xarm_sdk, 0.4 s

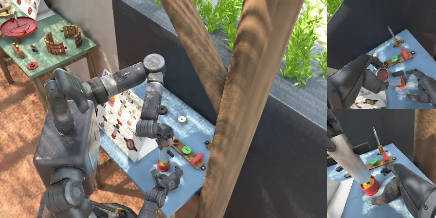R 363 89 38, -21 79 -58, 97 26 0, 84, tips 15 -3 125, 23 96 125, 6 96 126, -10 40 66, -22 39 59. L 351 138 194, 0 -1 -100, -61 -79 0, 41, tips 16 -18 124, 24 -74 126, 7 -74 125, -10 -43 56, -22 -42 51. Base. Camera 298 -715 1352, 3 68 -74, 100 -3 2
right.set_servo_cartesian([363.4, 88.8, 37.5, 179.9, -54.8, 105.0])
right.set_gripper_position(745)
right.move_thumb(15.1, -2.7, 124.7)
right.move_index(23.4, 96.5, 125.4)
right.move_middle(6.4, 96.5, 125.7)
right.move_ring(-9.5, 40.1, 65.9)
right.move_little(-21.5, 39.3, 59.2)
left.set_servo_cartesian([351.0, 137.8, 193.8, 179.8, -0.2, -37.8])
left.set_gripper_position(366)
left.move_thumb(16.2, -18.0, 124.5)
left.move_index(24.4, -74.2, 125.5)
left.move_middle(6.6, -74.4, 125.2)
left.move_ring(-10.3, -42.8, 55.5)
left.move_little(-22.1, -42.1, 50.7)
base.move(0.0, 0.0, 0.0)

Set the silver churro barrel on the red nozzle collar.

right.set_servo_cartesian([360.9, 94.9, 36.1, 180.4, -54.8, 104.6])
right.set_gripper_position(737)
right.move_thumb(15.2, -1.7, 124.7)
right.move_index(23.4, 95.0, 125.3)
right.move_middle(6.4, 95.6, 125.7)
right.move_ring(-9.5, 40.2, 65.3)
right.move_little(-21.4, 39.4, 58.4)
left.set_servo_cartesian([350.0, 140.2, 189.6, 179.9, 0.0, -37.6])
left.set_gripper_position(233)
left.move_thumb(17.1, -43.9, 117.9)
left.move_index(22.4, -61.2, 122.5)
left.move_middle(6.0, -61.5, 121.6)
left.move_ring(-10.4, -43.0, 55.2)
left.move_little(-21.7, -42.1, 50.7)
